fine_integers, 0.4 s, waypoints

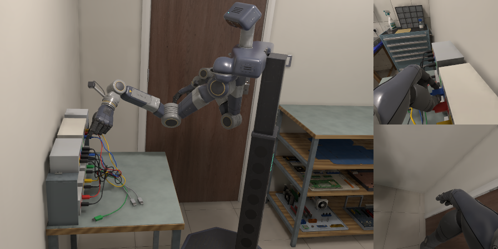R 389 -280 134, 0 0 -100, 100 0 0, 96, tips 15 -12 123, 21 106 124, 4 106 125, -13 107 122, -28 104 102. L 533 529 220, 41 37 -83, 58 -81 -8, 2, tips 12 -37 123, 15 -61 126, 7 -45 63, -10 -43 56, -22 -42 51. Base. Camera -224 1760 834, 26 -90 -36, -95 -30 8
38907,-27968,13369,-22208,-22215,-52,9600,1494,-1203,12306,2111,10566,12423,395,10634,12532,-1254,10670,12162,-2815,10437,10222,53345,52861,21965,-26703,-8156,-7673,151,1186,-3664,12340,1527,-6128,12610,696,-4502,6288,-982,-4256,5615,-2201,-4184,5080,0,0,0

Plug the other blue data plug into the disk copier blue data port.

39038,-27898,13333,-22209,-22215,-51,9600,1492,-1200,12307,2112,10562,12425,393,10631,12533,-1256,10666,12164,-2816,10434,10224,53271,52712,21884,-26738,-8043,-7773,0,2269,-6352,11146,2228,-2772,10960,688,-4512,6250,-995,-4217,5643,-2157,-4157,5098,5,0,0
